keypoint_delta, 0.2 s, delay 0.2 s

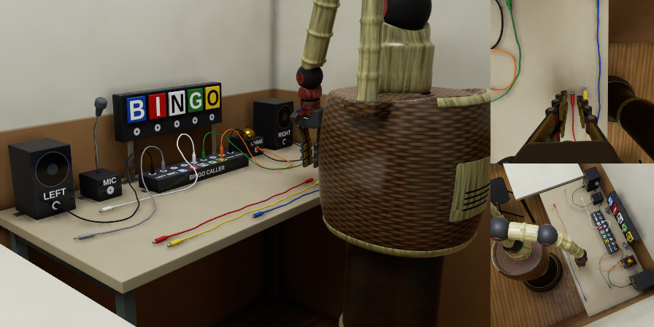R 218 456 1672, 7 99 8, 76 0 -65, 20. Base. Camera 1308, 0 27 96, 100 0 0

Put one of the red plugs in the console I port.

R490534488489502487488502486 B500500500
